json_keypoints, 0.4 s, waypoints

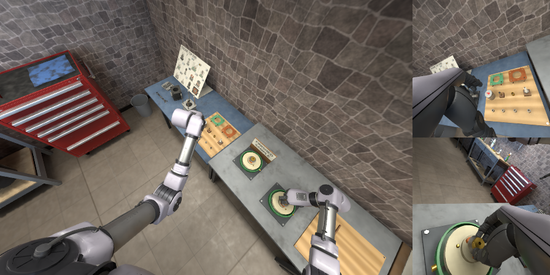R 424 -365 74, -1 -1 -100, -15 99 -1, 19, tips 14 31 124, 22 65 125, 5 64 125, -11 40 62, -27 37 56. L 605 223 243, 0 0 -100, -100 0 0, 96, tips 15 12 123, 26 -105 124, 5 -106 125, -16 -106 122, -40 -102 103. Base. Camera 221 24 897, 45 17 -88, 36 -93 0
{"right": {"points": [424.8, -363.7, 194.4, 426.6, -384.0, 74.6, 420.7, -345.9, 74.3], "thumb": [14.4, 30.6, 123.8], "index": [22.0, 64.6, 125.0], "middle": [5.0, 63.7, 124.8], "ring": [-11.4, 40.2, 62.4], "little": [-27.1, 37.5, 56.5]}, "left": {"points": [605.3, 223.2, 362.8, 547.3, 223.2, 242.8, 663.3, 223.2, 242.8], "thumb": [15.0, 12.0, 123.1], "index": [25.9, -105.4, 124.4], "middle": [5.0, -106.2, 125.3], "ring": [-16.1, -106.3, 121.7], "little": [-39.7, -102.0, 103.2]}, "base": [0.0, 0.0, 0.000]}

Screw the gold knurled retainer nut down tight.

{"right": {"points": [423.3, -363.2, 193.2, 414.9, -372.5, 73.3, 430.3, -355.1, 73.1], "thumb": [17.5, 56.9, 113.8], "index": [21.0, 51.1, 120.4], "middle": [5.0, 51.2, 119.3], "ring": [-11.4, 40.8, 58.4], "little": [-27.1, 38.0, 53.8]}, "left": {"points": [605.2, 222.9, 362.7, 547.2, 222.9, 242.7, 663.2, 222.9, 242.7]}, "base": [0.0, -0.1, 0.000]}
